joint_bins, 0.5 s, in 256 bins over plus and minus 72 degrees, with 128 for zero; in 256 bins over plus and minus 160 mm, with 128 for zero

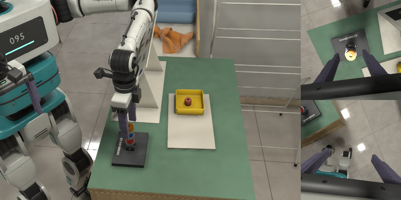R joints 105 43 -75 121 -67 106 -98, 337 -158 278, 0 0 -100, 0 -100 0, 128. L joints 101 31 -104 97 99 -81 -90, 469 129 126, 0 0 -100, -45 89 0, 70. Torso joints 397. Base. Camera 1024 -371 892, -50 55 -66, 75 66 -2

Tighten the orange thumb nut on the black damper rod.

128 128 128 128 128 128 128 255 133 128 129 128 132 125 127 139 128 128 128 128
